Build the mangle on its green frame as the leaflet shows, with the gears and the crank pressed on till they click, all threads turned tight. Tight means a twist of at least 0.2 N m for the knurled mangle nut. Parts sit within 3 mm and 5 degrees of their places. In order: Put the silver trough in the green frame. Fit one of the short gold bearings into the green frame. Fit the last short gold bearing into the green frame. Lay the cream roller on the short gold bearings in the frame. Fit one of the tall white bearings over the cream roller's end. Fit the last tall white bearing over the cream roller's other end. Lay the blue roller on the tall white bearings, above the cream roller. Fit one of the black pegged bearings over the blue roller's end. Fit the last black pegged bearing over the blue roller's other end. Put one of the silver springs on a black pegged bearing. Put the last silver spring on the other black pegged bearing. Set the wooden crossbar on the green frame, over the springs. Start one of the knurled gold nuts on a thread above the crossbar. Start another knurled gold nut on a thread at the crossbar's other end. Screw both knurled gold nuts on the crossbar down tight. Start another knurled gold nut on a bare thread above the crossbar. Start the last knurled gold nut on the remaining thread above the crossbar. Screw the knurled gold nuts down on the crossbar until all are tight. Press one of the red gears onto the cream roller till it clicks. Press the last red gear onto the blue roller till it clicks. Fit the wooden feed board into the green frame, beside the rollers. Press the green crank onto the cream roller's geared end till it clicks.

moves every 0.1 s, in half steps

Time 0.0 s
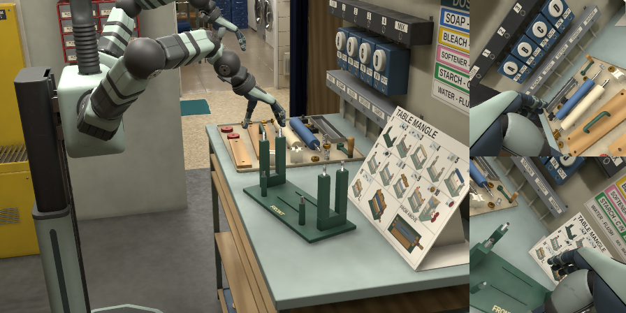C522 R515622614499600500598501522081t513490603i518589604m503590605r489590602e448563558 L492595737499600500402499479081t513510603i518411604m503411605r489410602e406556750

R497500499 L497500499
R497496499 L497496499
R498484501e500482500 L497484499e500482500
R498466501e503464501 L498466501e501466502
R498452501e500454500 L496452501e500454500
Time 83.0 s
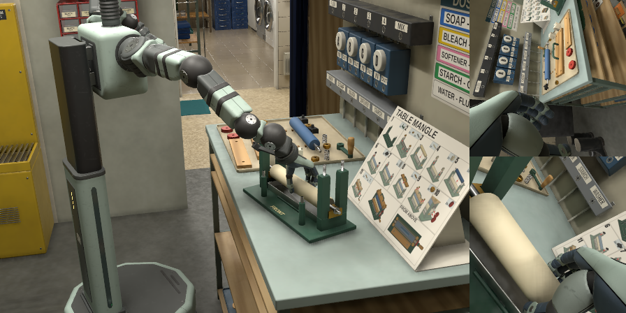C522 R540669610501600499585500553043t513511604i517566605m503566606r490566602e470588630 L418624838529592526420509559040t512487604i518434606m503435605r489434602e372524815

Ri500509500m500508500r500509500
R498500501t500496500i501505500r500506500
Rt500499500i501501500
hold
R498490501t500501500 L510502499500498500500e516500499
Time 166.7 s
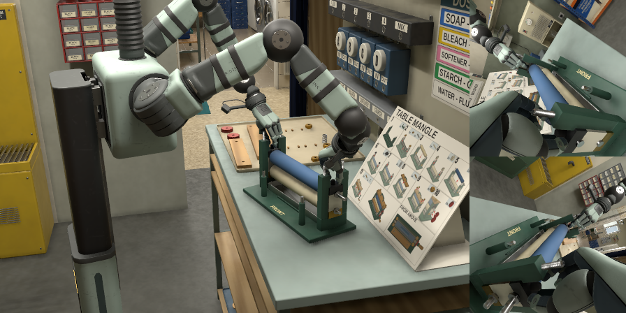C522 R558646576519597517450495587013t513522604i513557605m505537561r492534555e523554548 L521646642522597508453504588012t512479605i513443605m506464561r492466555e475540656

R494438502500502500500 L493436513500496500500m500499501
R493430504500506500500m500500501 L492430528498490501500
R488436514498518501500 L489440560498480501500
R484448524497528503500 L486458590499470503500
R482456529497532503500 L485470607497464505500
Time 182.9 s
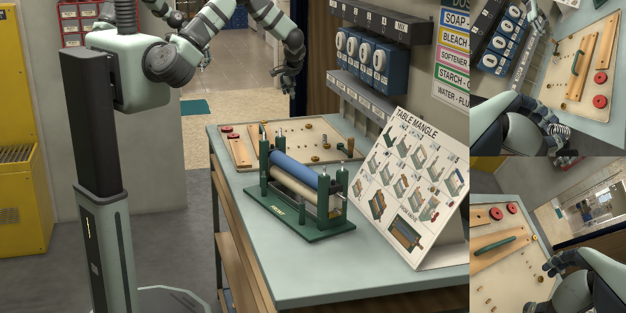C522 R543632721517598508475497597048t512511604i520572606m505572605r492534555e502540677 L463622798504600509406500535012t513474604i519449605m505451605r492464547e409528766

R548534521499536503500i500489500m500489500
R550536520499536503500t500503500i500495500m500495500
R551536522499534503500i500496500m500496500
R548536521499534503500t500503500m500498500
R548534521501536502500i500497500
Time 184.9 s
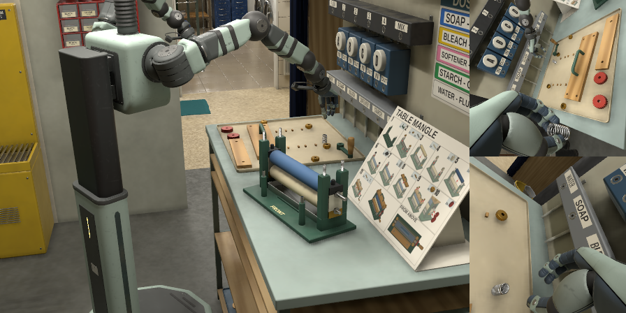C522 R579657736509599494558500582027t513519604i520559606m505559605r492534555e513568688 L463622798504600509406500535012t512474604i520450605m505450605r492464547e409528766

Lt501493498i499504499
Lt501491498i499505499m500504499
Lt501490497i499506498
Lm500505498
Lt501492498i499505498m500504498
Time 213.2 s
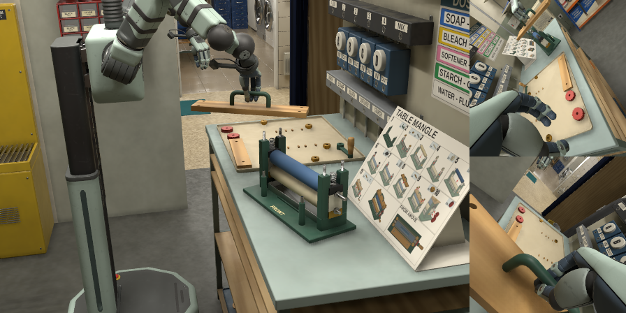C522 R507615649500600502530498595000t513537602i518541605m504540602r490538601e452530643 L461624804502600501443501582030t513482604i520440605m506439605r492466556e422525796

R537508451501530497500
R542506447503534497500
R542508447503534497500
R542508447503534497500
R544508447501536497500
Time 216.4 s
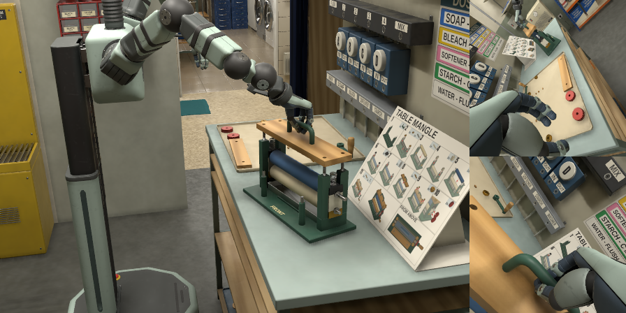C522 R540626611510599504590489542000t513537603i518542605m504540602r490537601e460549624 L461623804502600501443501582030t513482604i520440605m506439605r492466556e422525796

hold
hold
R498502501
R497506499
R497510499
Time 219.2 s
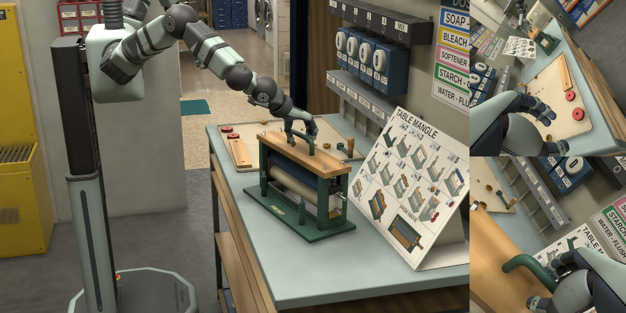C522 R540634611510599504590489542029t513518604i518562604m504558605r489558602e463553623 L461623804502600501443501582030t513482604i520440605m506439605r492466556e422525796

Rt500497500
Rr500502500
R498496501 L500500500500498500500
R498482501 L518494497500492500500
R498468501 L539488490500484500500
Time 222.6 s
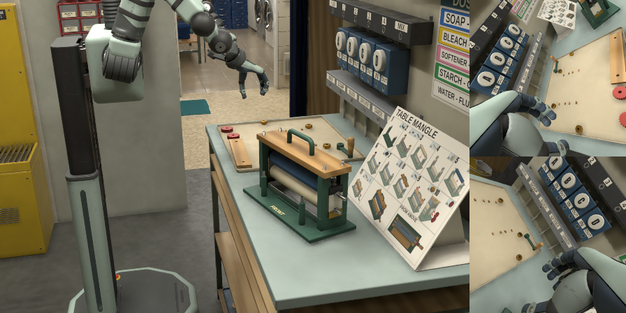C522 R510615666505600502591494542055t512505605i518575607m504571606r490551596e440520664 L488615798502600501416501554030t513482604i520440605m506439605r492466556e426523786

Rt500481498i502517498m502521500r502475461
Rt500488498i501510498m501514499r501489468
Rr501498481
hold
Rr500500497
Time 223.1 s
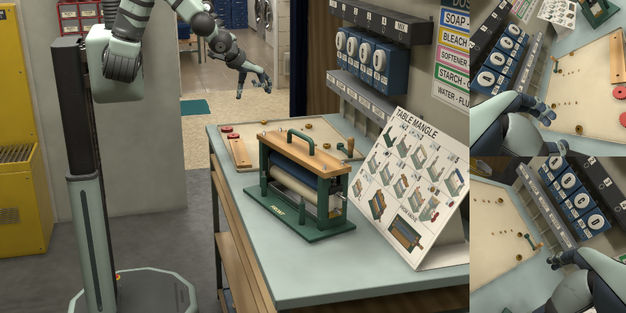C522 R510615666505600502591494542081t512490603i520589604m505589605r492534557e440520664 L488615798502600501416501554030t513482604i520440605m506439605r492466556e426523786

R507508502t500503501i500497501m500497500
R522520510t500507501i500493501m500493500r500500499
R541538519498500501500t500510501i500491501m500490500
R556552526499500503500t500511501i500490500m500489500
R566560532t500510500i500490500m500489500
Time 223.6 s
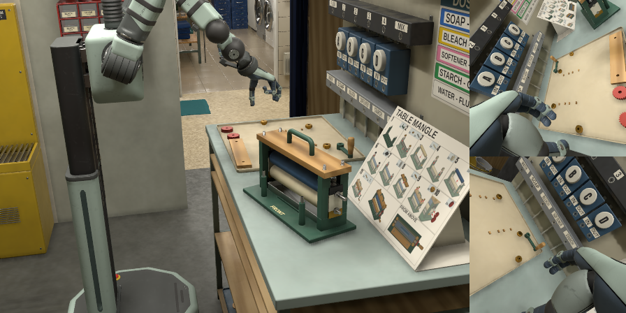C522 R520623670504600501591496542064t512501605i520577606m505578605r492534556e450525666 L488615798502600501416501554030t513482604i520440605m506439605r492466556e426523786

R569562533t500511500i500490500m500489500
R571562532500500500500t500510500i500489500m500489500
R571562534499500503500t500509500i500491500m500495500
R571562534t500503500i500496500m500495500
R571564534t500503500i500498500
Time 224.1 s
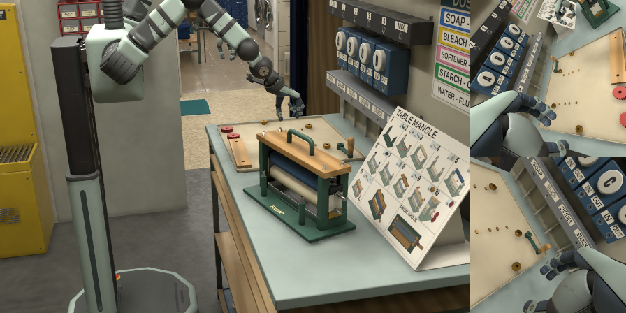C522 R540640679502600500591498542040t512513605i520565606m505566605r492534556e468541670 L488615798502600501416501554030t513482604i520440605m506439605r492466556e426523786

R571564534500500500500i500498499
R571562532t501509499i500494499m500495499r500500498
R568560531498500501500t500502500i501500500m500499500r499500500
R566558530498500501500r500500501
R557550528t500497500i500503500r500500501
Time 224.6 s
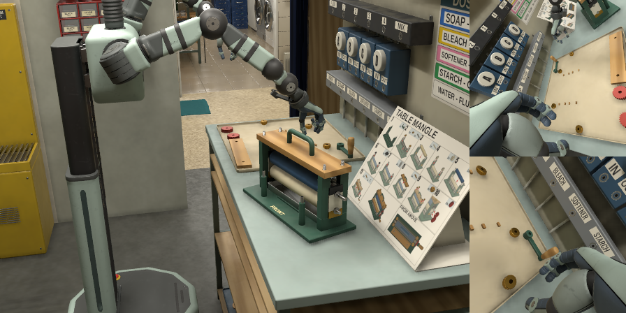C522 R559656688500600500591500542034t513516605i520563605m505563605r491534556e481563673 L488615798502600501416501554030t513482604i520440605m506439605r492466556e426523786

R544538520500500500500
R526524511
hold
hold
hold
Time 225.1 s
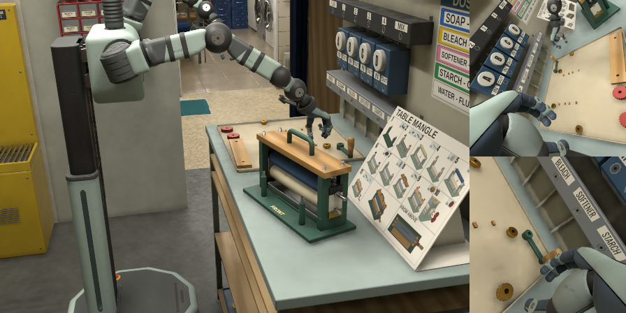C522 R564660690500600499591500542036t513515604i520564605m505563605r492534556e484573673 L488615798502600501416501554030t513482604i520440605m506439605r492466556e426523786

R498500501
R498504501
R497520505
R496538508
R493560511
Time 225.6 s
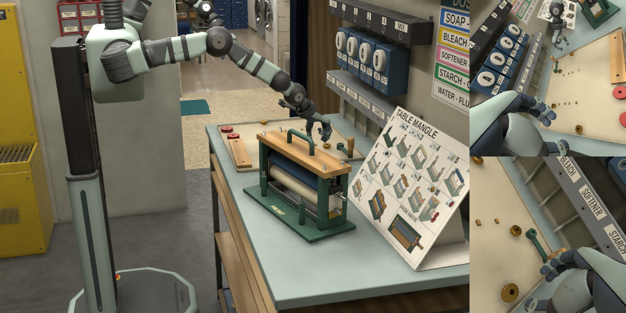C522 R564666691500600499591500542036t513515604i520564605m505563605r492534556e484576673 L488615798502600501416501554030t513482604i520440605m506439605r492466556e426523786

R493572513
R495568510
R497556503
R497540499
R497526499
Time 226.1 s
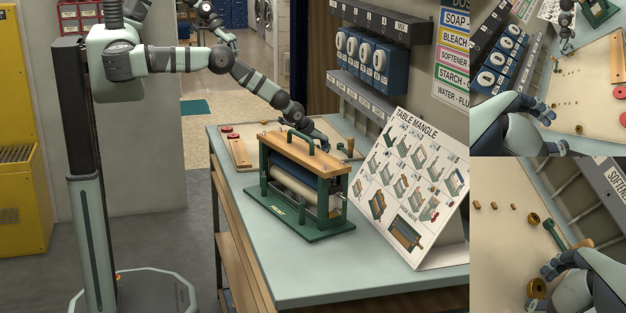C522 R563680693500600499590500543036t513515604i520564605m505563605r492534556e485590673 L488615798502600501416501554030t513482604i520440605m506439605r492466556e426523786

R498512501500500500500
R497506499
hold
R497500499
Rt500502500i500499500m500498500
Rt500506500i500496500m500495500
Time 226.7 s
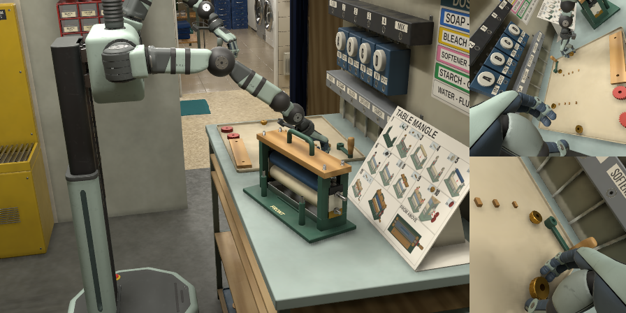C522 R563682693500600499590500543034t513516604i520563605m505562605r492534556e485591673 L488615798502600501416501554030t513482604i520440605m506439605r492466556e426523786

Rm500495500
Rt500505500i500496500m500495500
Rt500504500i500496500m500495500
Rt500504500i500496500
Rt500501500i500496500
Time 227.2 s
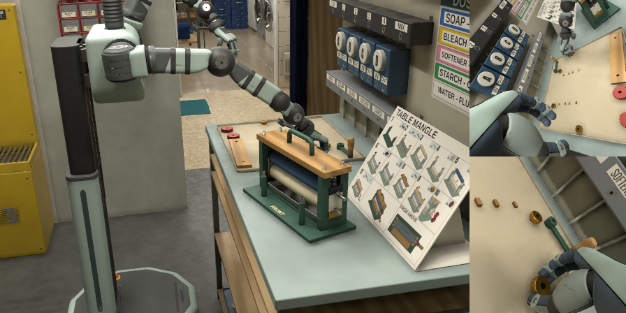C522 R563681693500600499590500543022t513522605i520557605m505556606r492534556e485591673 L488615798502600501416501554030t513482604i520440605m506439605r492466556e426523786

Rt500507498i500498499m500496498r500500499
Rt501515496i499495499m500493497r500500497
Rt502521493i499493498m500490496
R497498499i499492498m500490496
R497482499t501520493i499491497m500488495r500500498
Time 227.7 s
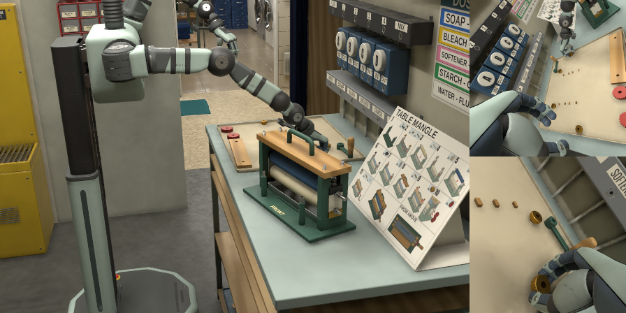C522 R563681693500600499591501543019t514524604i520556605m505555605r492534553e485591673 L488615798502600501416501554030t513482604i520440605m506439605r492466556e426523786

R498462501r500500498
R498438501r500500498
R496422499500498500500r500500498
R486410496500490500500t501518494i499493498m499489496r500500498
R472410492501482502500t500513496i499495499m499491497r500501498
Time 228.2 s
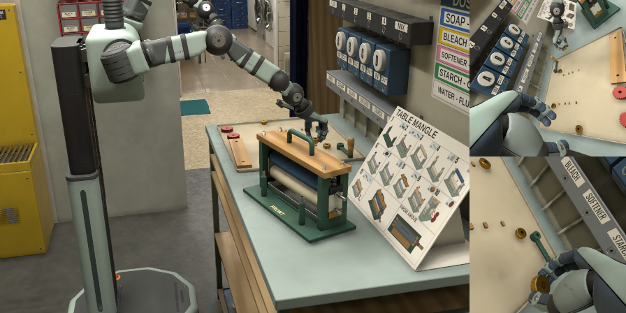C522 R561662693500600499588500547019t513524604i520556605m505555605r492534550e484575674 L488615798502600501416501554030t513482604i520440605m506439605r492466556e426523786

R459424488501474502500t500514496i499494499r500501498
R452442486500468500500t500516495i499493498m500491496
R449452484500464500500t501518494i499492498m500490496r500501498
R448452482500464500500
R447454483500464500500t501517494r500501499
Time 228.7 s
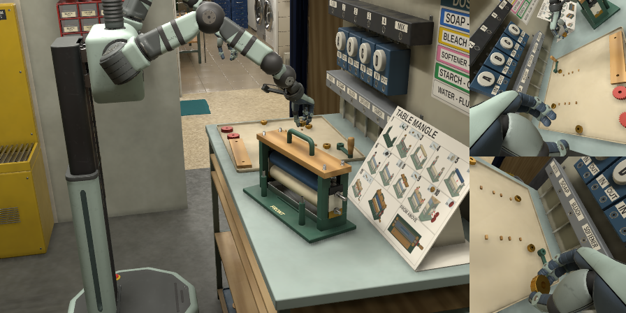C522 R549647689500600499570500571019t513524604i520556605m504555605r492536547e479558669 L488615798502600501416501554030t513482604i520440605m506439605r492466556e426523786

R447454485501464502500
R447454485501464502500t501516495
R449454484500462500500
R449454484500462500500
R447454485501464502500
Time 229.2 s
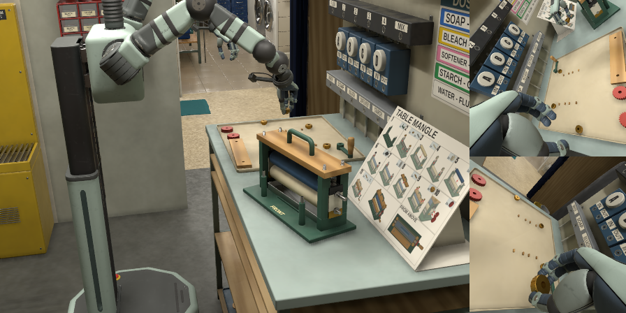C522 R535634685500600500542500591019t513524604i520556605m504555605r492536547e474548664 L488615798502600501416501554030t513482604i520440605m506439605r492466556e426523786

R447454485501464502500
R447454485500464500500t500516495
R447454483500464500500m501491497
R448452482501464502500
R449454484501466502500t501515495
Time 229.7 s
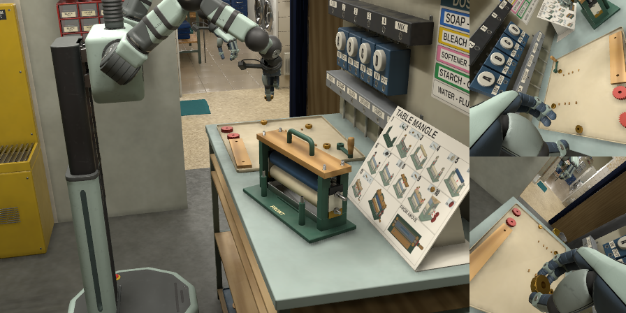C522 R522621681500600500510500599019t513524604i521556605m505555606r492536547e468540660 L488615798502600501416501554030t513482604i520440605m506439605r492466556e426523786

R454458487500468500500
R461468489498474501500t501514496i498494498m500491496
R472478492498482501500
R484488497500490500500
Rt501516495i499493498
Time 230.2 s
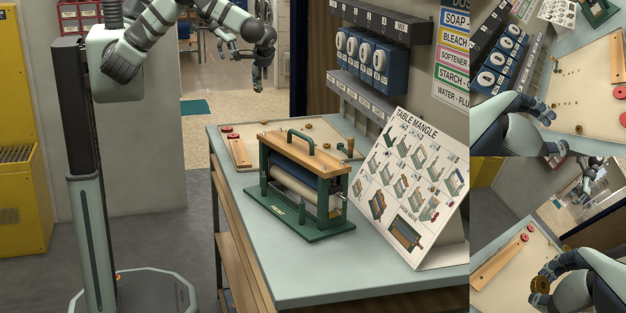C522 R515614679500600500493500600019t513523604i520556605m505555605r492536547e464536658 L488615798502600501416501554030t513482604i520440605m506439605r492466556e426523786

R498502501501500502500t501518494i499492498m499490496
Rt502519494
hold
L499504498500498500500t500502501i500497501m500498500
L508516500500492500500t500503501m500497500
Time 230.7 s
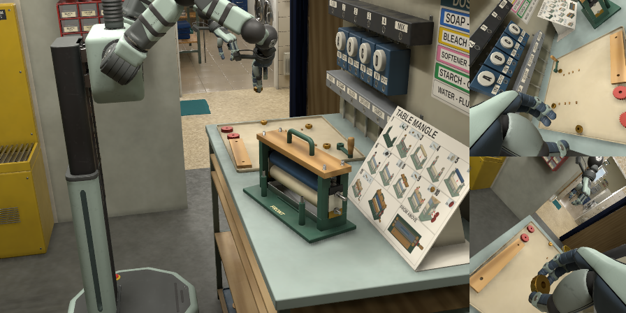C522 R515614679500600500493500600018t513524604i520556605m504555605r492536547e465537658 L489615798501600501415501552032t512483604i520438606m506439606r492466556e426523785

R497500499 L521534500500486500500t500503500i500497500
Rt501517495 L536552501500476500500
L546564500500470500500
L552570500500468500500
Rt501515495i498493498m501491496 L554574500500466500500
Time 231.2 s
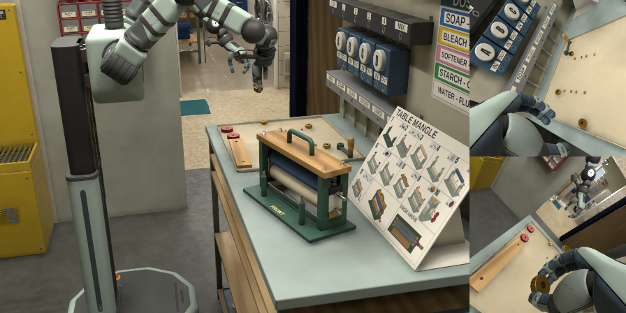C522 R515614679500600500493500600019t513524604i520556605m504555605r492536547e465536658 L500630798500600501405500530036t512485604i520436605m506436606r492466556e438530785

Rt501514496m501492497 L554574500499466498500
Rt500513496i499494498 L552574500499466498500
L552574500499466498500
L552574499500466500500
Rt501515496 L552570499500466500500
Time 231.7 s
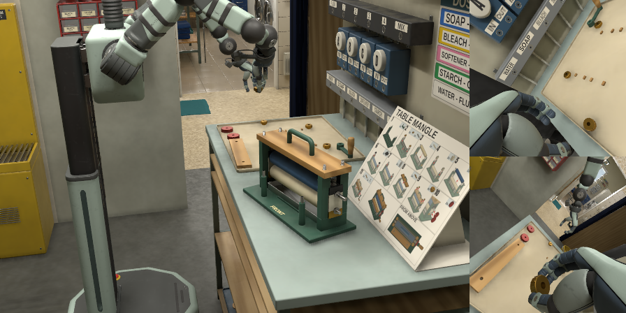C522 R515614679500600500493500600019t513523604i520556605m506555605r492536547e464536658 L515650798499600500400499499036t512485604i520436605m506436606r492466556e454544782

Rt501516495i499493499 L547564498499468498500
Rt501517495m499491497 L537552499499476498500
L525538501499484498500
Rt501515496 L511520501
Rt501512497i498495498m500493497 L500506500500496500500
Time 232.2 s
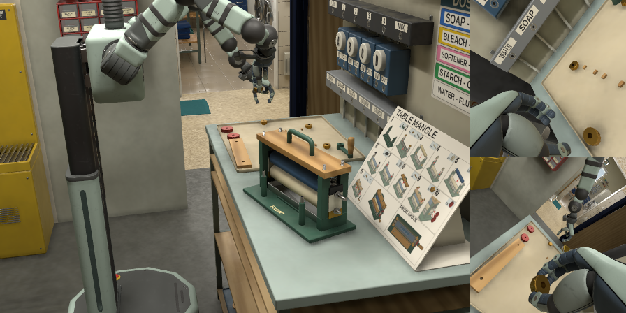C522 R515614679500600500493500600019t513524604i520556605m504555606r492536547e464536658 L523661798500600500402500483036t512485604i520436605m506436606r492466556e461556779

Rt500509498i498496499m501494498
Rt500507498i499497499m501495498
Rm501496498 L500504500
Rt500507498 L499520496
Rt501510498m500495498 L499540490
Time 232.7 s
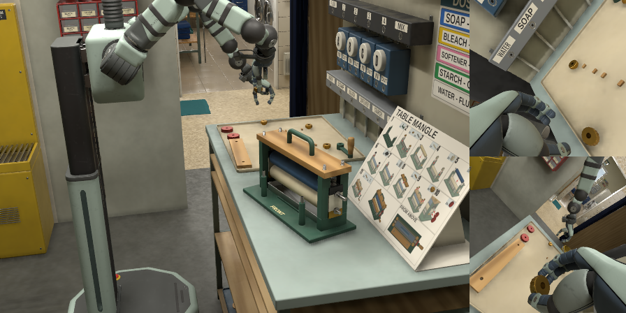C522 R515614679500600500493500600020t513523604i520556605m506555605r492536547e464536658 L523662798500600500402500482036t512485604i520436605m506436606r492466556e462557779

Rt501514496i499494498m500492497 L500560485498502501500
Rt502518495i499492498m499491497 L500572485
Rt501518494 L499570490
L499558496
Rt501516495 L497540499
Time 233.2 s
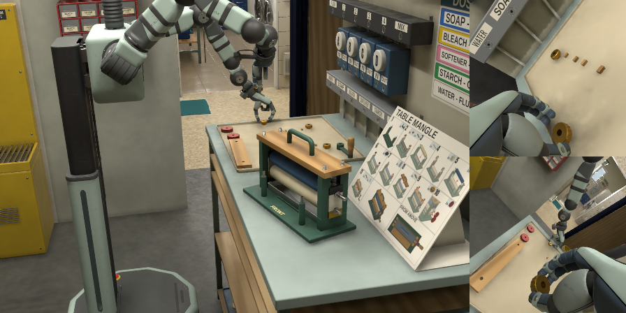C522 R515614679500600500493500600019t513524604i520556605m504555605r492536547e464536658 L523678795499600499401499483036t512485604i520436605m506436606r492466556e466570780

Rt501514496i498493498 L496526499
Rt501512497m501492497 L498514501
Rt501511497i499494498m501493497
Rt500511497
Rt500511497i499495499m500494498
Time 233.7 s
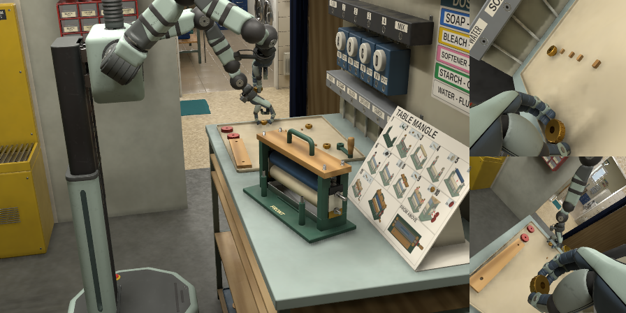C522 R515614679500600500493500600019t513523605i520556605m505555605r492536547e464536658 L523682795500600499401499483036t512485604i520436605m506437605r492466556e467573780

hold
Rt500512497
Lt500496500i500503500m500504500
Lt500495500i500505500m500506500
Rt501510498i499496499 Lt500495500
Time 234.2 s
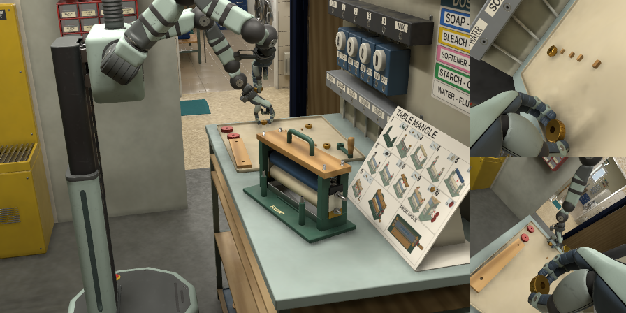C522 R515614679500600500493500600020t513523605i520556605m505555606r492536547e464536658 L523682795500600499401500483029t512482604i520440605m506441606r492466556e467573780

Rt501509498m500495498 Lt500496500i500505500m500506500
Lt500496500i500505500
Rt500508498i499497499
Li500501500m500502499
Rm500496498 Lt501491498i500503499m499505498r500500498
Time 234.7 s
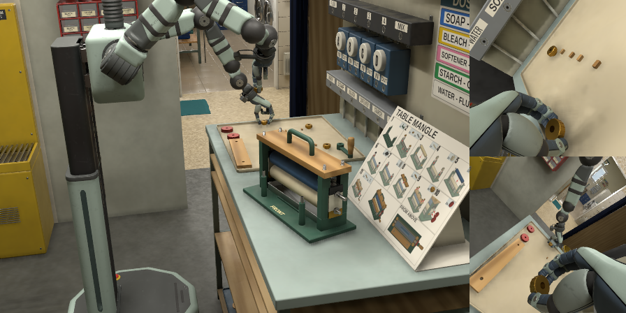C522 R515614679500600500493500600020t513523605i519556605m505555605r492536547e464536658 L523682795500600499401500483022t512479605i520444605m506445605r492466555e467573780

Rt500509497i500496499m500495498 Lt502484496i499507498m499508497
Rt500512497i500495499m500494498 Lt502482494i499508497m499509496r500500497
Rt501514496i499494498m500492497 L498490501t501482494i499510497m500510496
Rt501519494i499491497m500490496 L498474501r500500498
L497450499t501483495r500500498e492460488
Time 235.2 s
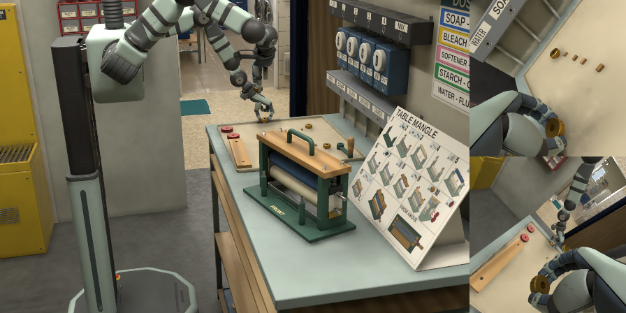C522 R515614679500600500493500600019t513523604i520556605m506554605r492536547e464536658 L523678795500600499401499483018t513477604i520445605m505447605r492466552e467571780

L497430499r500500498
Rt502519494i498492498 L489414504500498500500t501484495i498509498m499509497r500500498
L476408512500494500500t501486496i498508498m499507498r500500498
L458414521500490500500t500487496i499507498r500500498
Rt502517494 L441426533500484500500t500489497i499506498m500506498r500499498
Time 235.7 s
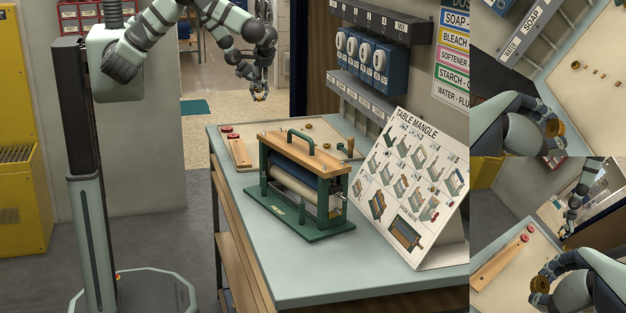C522 R515614679499600500493500600019t513524604i520556605m506554605r492536547e465536658 L519658798500600499402500479019t513477604i520445605m505447605r492466549e459552777

L428434539500480500500t500491498i499505499m500505498
Rt502516495i499493498m499492497 L425436540500480500500t500492498r500499499
Ri499492498 L425438540500480500500m500504498r500499499
Rt502518495m499491497 L426438540501480502500t500492498i500504499m500504499
Rm500491496 L427438541501480502500t500493498m501503499
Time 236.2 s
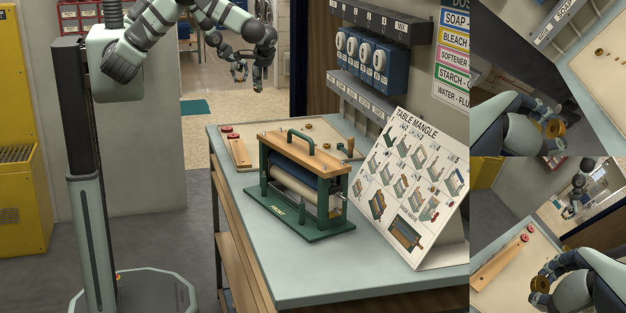C522 R515614679499600500493500600019t513524604i520556605m505554605r492536547e465536658 L498638809500600500409500459020t513478604i520445605m505447605r492464547e445534778

L425438542500480500500t500492498m500504499
Rt501516495 L425438540500480500500
Rt500514496i499493498m500493497 L425438540500480500500t500489497i499505498m500505498
Rt500512496i499494498 L426440540501482502500e433464485
Rt500511497m500494498 L428442539501482502500t500488498i499506499m500506498e443472472
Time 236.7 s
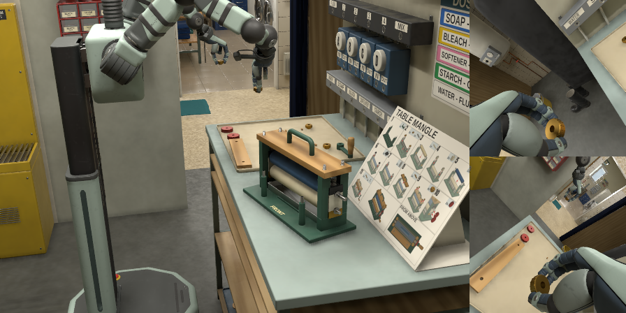C522 R515614679500600500493500600019t513523604i520556605m505554605r492536547e465536658 L478622820500600500417500444019t512478604i520445605m505447605r492464547e426521776

Ri499495499 L437450534500484500500t501485496i499507498m500507497e464484459
Rt501515496i499493499m500493498 L453462523500488500500t501483495i499509498m500508497e485492459
Rt501517495i499492498m500492497 L471476515500492500500t501486496i499507498m500507497e496498472
Rt501516495 Lt501490497i499505498m499505498
Rt501513496i499494498m500493497 Lt500493499i499504499m499504499
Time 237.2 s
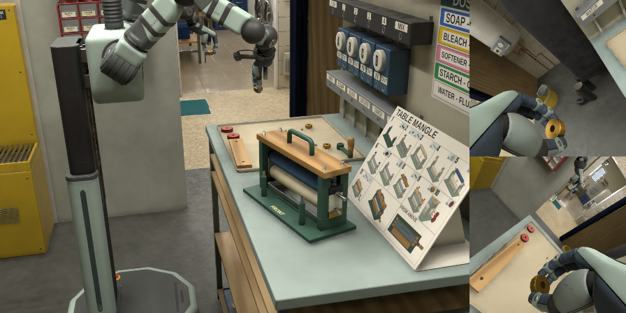C522 R515614679500600500493500600019t513524604i520556605m505555605r492536547e465537658 L470614825501600500422500437019t512478604i520445605m505447605r492464547e421519769

Rt501511497 Lt500494499i499503499m500503499
Ri499495499m500494498 Lt501493499m500504499r500500501
L497500499 B500498500
Rt501513496i499494498m500493497 Lt501494499m500503499 B500493502
Lt500495499r500501501 B500486504
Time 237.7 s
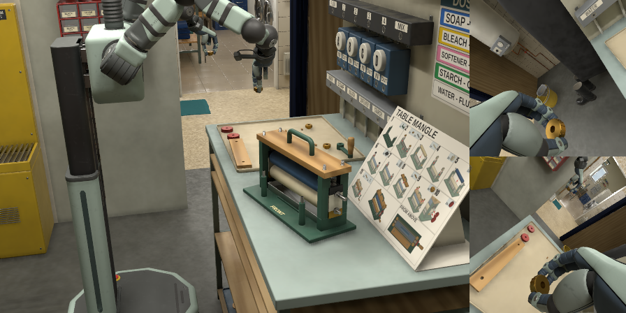C522 R515614678500600500493500600019t513523604i520556605m505554605r492536547e465537657 L470615824500600500423500437020t513478605i520445605m505447606r492464548e421519767

Rt500512497m500494498 Li500502500m500502499r500501502 B501478505
Rt501514496m500493498 Lt500496499 B501471506
Rt501518494i498492498m500491496 Lr500500502 B501464508
Lt500497499r500500502 B501458510
B502452512
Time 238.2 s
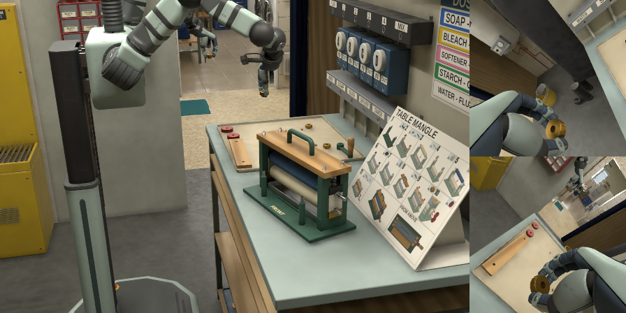C522 R520614663500600500490500599019t513524604i520556605m505554605r492536547e469537643 L470615808501600500424500435021t512479605i520445606m505446606r492465551e423519752

Ri499491498 L497500497r500501502 B502447513
Lt500494499r500500501 B502443514
Lt500492499i500503499m500503499r500500499 B502439514
Lt500492498 B503437515
Lr500500498 B503435515
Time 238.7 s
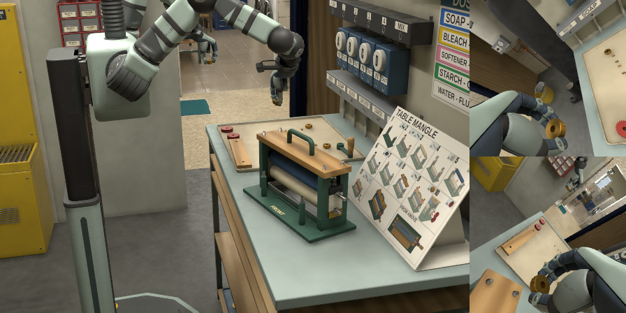C522 R529614639500600500484500599019t513524604i520556605m505554605r492536547e479537617 L471614781501600500428500431020t512478604i520445605m505446606r492465551e427519724

Rt501516495i498492498m500492497 Lt500494499i499503499 B502434516
Lt500495499 B502433516
Rt501515495i499493498 Lt500494499i499504499 B503434515
Rt501514496m500493497 B503436515
Lr500499499 B502439515
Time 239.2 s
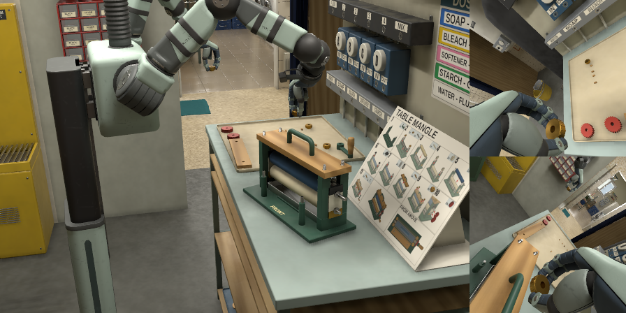C522 R540615613500600500479500598019t513524604i520556605m506554605r492536547e492537588 L475614751500600500432500427020t512478604i520445605m505446606r492465550e434519691

B502443514
B502447512
B501451511
B501457510
B501463509
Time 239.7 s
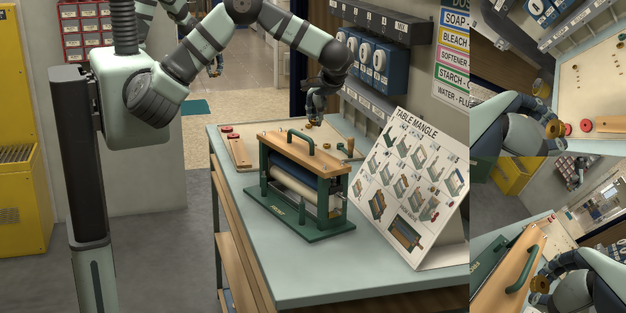C522 R550615593500600500475500597019t513523604i520556605m506554605r492536547e503537566 L478614728500600500435500424020t512479604i520445605m505446606r492464549e440519666

B501470507
Li500503499 B501477506
B501485504
B500492502
hold
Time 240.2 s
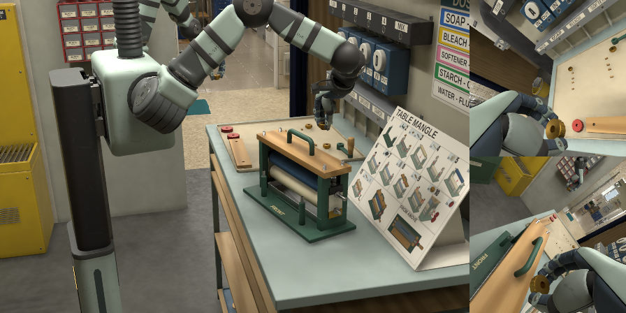C522 R553615587499600500473500596019t513523604i520556605m506554605r492536547e508537557 L480614721500600500437500423020t512478604i520445605m505446606r492464549e443519657

Lt501493498
hold
Lt501492498i499504499
Lt500491498m500504498
Lt501489498i499506499m500505498r500500499
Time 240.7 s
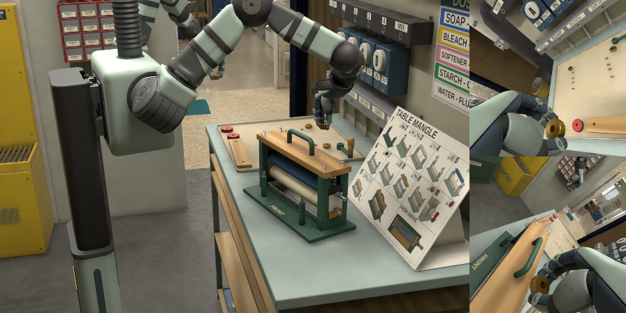C522 R553614588500600500473500596019t513523604i520556605m506554605r492536547e508537557 L479614722500600500437500423020t512478604i520445605m505447605r492464549e443519657

Lt501488497m500506498r500500498
hold
Lt501490497m500505498
Lt500492499i499504499m500504499
Lt500495499m500503499r500500501 B499495499
